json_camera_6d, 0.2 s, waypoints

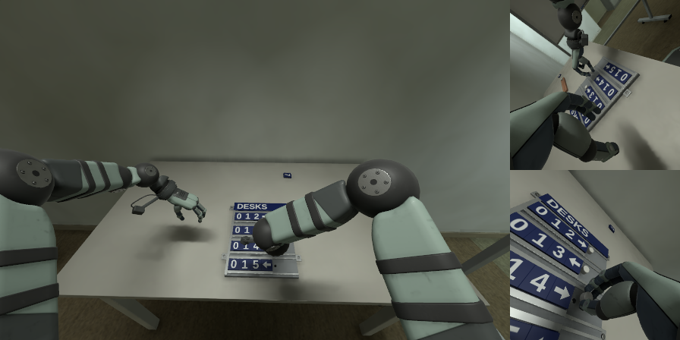R 70 251 628, -1 78 63, 34 -59 73, 10, tips 13 28 105, 20 51 105, 5 51 106, -9 36 47. L -215 161 607, 0 78 62, -100 -1 1, 48, tips 13 -9 105, 20 -69 106, 5 -69 105, -8 -34 55. Base. Camera 641, 0 -78 -62
{"right": {"position": [0.070, 0.251, 0.628], "rotation": [-0.940, -0.218, 0.261, 0.340, -0.589, 0.733], "gripper": 0.010, "thumb": [0.013, 0.028, 0.105], "index": [0.020, 0.051, 0.105], "middle": [0.005, 0.051, 0.106], "ring": [-0.009, 0.036, 0.047]}, "left": {"position": [-0.215, 0.161, 0.607], "rotation": [-0.018, 0.620, -0.785, -1.000, -0.014, 0.011], "gripper": 0.048, "thumb": [0.013, -0.009, 0.105], "index": [0.020, -0.069, 0.106], "middle": [0.005, -0.069, 0.105], "ring": [-0.008, -0.034, 0.055]}, "base": [0.000, 0.000, 0.000]}

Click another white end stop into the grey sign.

{"right": {"position": [0.070, 0.250, 0.628], "rotation": [-0.941, -0.218, 0.260, 0.339, -0.589, 0.733], "gripper": 0.000, "thumb": [0.013, 0.038, 0.103], "index": [0.019, 0.046, 0.103], "middle": [0.005, 0.045, 0.103], "ring": [-0.009, 0.036, 0.047]}, "left": {"position": [-0.215, 0.161, 0.607], "rotation": [-0.018, 0.620, -0.785, -1.000, -0.015, 0.011], "gripper": 0.048, "thumb": [0.013, -0.009, 0.105], "index": [0.020, -0.070, 0.106], "middle": [0.005, -0.069, 0.105], "ring": [-0.008, -0.034, 0.055]}, "base": [0.000, 0.000, 0.000]}
